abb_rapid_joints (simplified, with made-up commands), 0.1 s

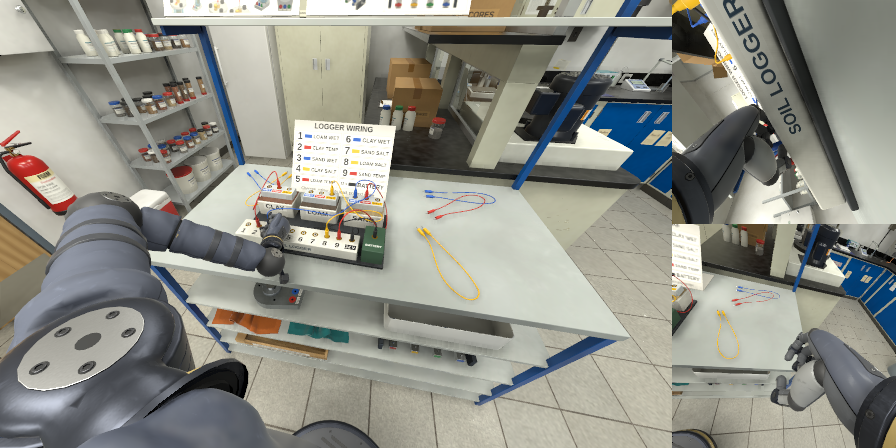R joints 53 64 -18 114 80 -90 43, 497 -301 300, 0 35 -94, 100 0 0, 15, tips 17 26 106, 17 68 108, 6 44 74, -9 40 66, -22 39 60. L joints 74 74 -119 113 -19 -84 48, 481 530 65, 20 95 -24, -98 19 -6, 0, tips 15 -39 106, 18 -59 108, 6 -45 62, -10 -43 56, -22 -42 51. Torso joints 712. Base. Head 31 42. Camera 119 42 570, 64 38 -67, 52 -86 0
T_ROB_R: MoveAbsJ [53.3,63.9,-18.5,114.0,80.0,-89.9,43.1], v10, fine, tool0;
T_ROB_R: g_MoveTo 14.8;
T_ROB_R: Set_thumb [17.5,26.1,106.5];
T_ROB_R: Set_index [17.2,68.1,107.6];
T_ROB_R: Set_middle [6.4,43.6,74.4];
T_ROB_R: Set_ring [-9.5,39.8,65.7];
T_ROB_R: Set_little [-21.5,39.2,59.8];
T_ROB_L: MoveAbsJ [74.3,74.5,-118.9,113.2,-18.7,-84.1,48.3], v10, fine, tool0;
T_ROB_L: g_MoveTo 0.0;
T_ROB_L: Set_thumb [15.4,-38.7,105.7];
T_ROB_L: Set_index [18.1,-59.1,107.8];
T_ROB_L: Set_middle [6.2,-45.3,62.4];
T_ROB_L: Set_ring [-10.4,-42.9,55.8];
T_ROB_L: Set_little [-21.8,-41.7,51.1];
Set_torso [711.5];
Set_base [0.0,0.0,0.0];
Set_head [31.1,42.1];

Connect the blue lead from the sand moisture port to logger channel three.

T_ROB_R: MoveAbsJ [53.8,63.6,-18.8,113.7,79.8,-90.2,43.1], v20, fine, tool0;
T_ROB_R: g_MoveTo 15.2;
T_ROB_R: Set_thumb [17.4,26.2,106.5];
T_ROB_R: Set_index [17.5,67.7,107.5];
T_ROB_R: Set_middle [6.7,43.7,74.2];
T_ROB_R: Set_ring [-9.5,40.5,65.4];
T_ROB_R: Set_little [-21.4,39.3,59.9];
T_ROB_L: MoveAbsJ [73.3,73.6,-119.3,112.9,-18.7,-84.6,49.0], v80, fine, tool0;
T_ROB_L: g_MoveTo 0.2;
T_ROB_L: Set_thumb [19.4,-54.7,95.7];
T_ROB_L: Set_index [22.3,-43.3,97.0];
T_ROB_L: Set_middle [6.2,-44.5,63.0];
T_ROB_L: Set_ring [-10.6,-43.3,55.6];
T_ROB_L: Set_little [-21.3,-41.3,51.6];
